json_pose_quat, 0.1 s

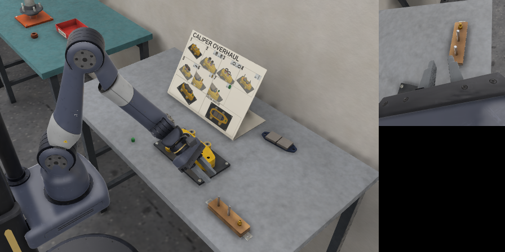R 409 -322 101, 31 -70 -65, -92 -39 -2, 26. Base. Camera -194 -954 1043, 49 59 -64, 77 -63 0
{"arm": {"position": [0.409, -0.322, 0.101], "rotation": [0.225, 0.756, -0.504, 0.353], "gripper": 0.026}, "base": [0.000, 0.000, 0.000]}

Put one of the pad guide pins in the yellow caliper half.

{"arm": {"position": [0.395, -0.361, 0.099], "rotation": [0.236, 0.742, -0.522, 0.347]}}
